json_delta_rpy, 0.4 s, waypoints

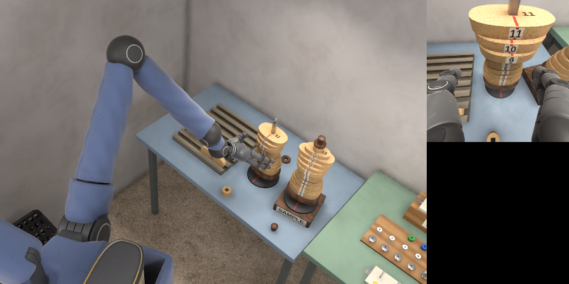R -330 -934 202, -46 -67 -58, -82 57 -1, 152, tips 0 -89 177, 15 88 178, -15 87 178. Base. Camera -445 397 1645, 15 -67 -73, -96 -29 7

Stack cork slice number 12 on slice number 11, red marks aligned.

{"arm": {"position": {"x": 82.2, "y": -7.6, "z": -55.6}, "rotation": {"roll": 22.5, "pitch": -14.8, "yaw": 0.2}, "thumb": {"thumb_x": 0.0, "thumb_y": 0.6, "thumb_z": 0.1}, "index": {"index_x": 0.0, "index_y": 0.3, "index_z": 0.0}, "middle": {"middle_x": 0.0, "middle_y": -0.1, "middle_z": 0.1}}}
